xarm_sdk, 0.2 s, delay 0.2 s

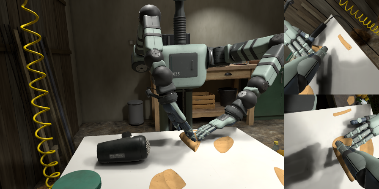R 517 -145 795, 30 -39 -87, -18 87 -45, 26, tips 47 87 63, 22 122 80, 5 129 85, -15 122 82. L 454 33 734, 6 -19 -98, -23 95 -20, 25, tips 46 -87 63, 23 -121 81, 4 -129 85, -15 -121 82. Camera 1147 -240 1064, -98 2 -19, 3 100 -5
right.set_servo_cartesian([517.2, -144.8, 795.4, -152.5, 11.1, -162.4])
right.set_gripper_position(271)
right.move_thumb(46.7, 87.1, 62.9)
right.move_index(22.0, 121.6, 79.6)
right.move_middle(4.5, 129.0, 84.9)
right.move_ring(-14.9, 121.6, 81.8)
left.set_servo_cartesian([453.8, 33.5, 734.0, -168.4, 0.9, -166.0])
left.set_gripper_position(265)
left.move_thumb(46.3, -87.2, 62.7)
left.move_index(22.6, -121.0, 80.7)
left.move_middle(3.6, -128.7, 85.5)
left.move_ring(-14.7, -121.4, 81.8)

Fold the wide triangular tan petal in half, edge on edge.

right.set_servo_cartesian([517.9, -145.6, 788.6, -151.4, 10.9, -162.4])
right.set_gripper_position(250)
right.move_thumb(46.8, 87.0, 62.9)
right.move_index(23.8, 117.3, 84.7)
right.move_middle(1.5, 129.0, 85.9)
right.move_ring(-15.1, 121.5, 81.7)
left.set_servo_cartesian([453.0, 37.4, 738.3, -170.8, 0.3, -166.0])
left.set_gripper_position(81)
left.move_thumb(46.6, -87.1, 62.9)
left.move_index(22.0, -120.5, 81.0)
left.move_middle(3.6, -110.4, 101.0)
left.move_ring(-14.7, -122.1, 81.5)
